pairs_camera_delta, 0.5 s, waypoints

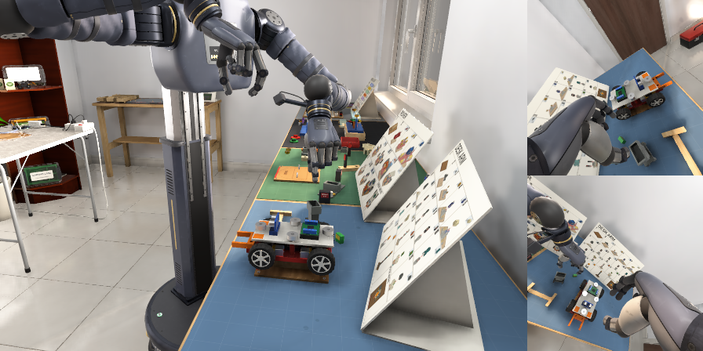R -46 -176 726, 1 94 33, 96 8 -26, 37, tips 15 21 124, 24 73 125, 6 73 125, -10 40 66, -22 39 60. L 124 -8 898, -2 95 32, -2 -32 95, 40, tips 15 -9 124, 15 -84 125, 6 -43 74, -10 -40 66, -21 -39 60. Base. Camera 1216, 0 -94 -33

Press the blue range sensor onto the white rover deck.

R: position x=+0 y=+0 z=+0 rotation rx=-0.1 ry=+0.0 rz=+0.0 grip=+1 thumb thumb_x=+0 thumb_y=+1 thumb_z=+0 index index_x=+0 index_y=+1 index_z=+0 middle middle_x=+0 middle_y=+0 middle_z=+0 ring ring_x=+0 ring_y=+0 ring_z=+0 little little_x=+0 little_y=+0 little_z=+0 | L: position x=+85 y=-53 z=+115 rotation rx=+0.4 ry=-8.9 rz=-4.0 grip=-1 thumb thumb_x=+0 thumb_y=+0 thumb_z=+0 index index_x=+0 index_y=+0 index_z=+0 middle middle_x=+0 middle_y=-1 middle_z=-1 ring ring_x=+0 ring_y=+0 ring_z=+0 little little_x=+1 little_y=+0 little_z=-1 | base forward=+0 left=+0 turn_left=+0.0
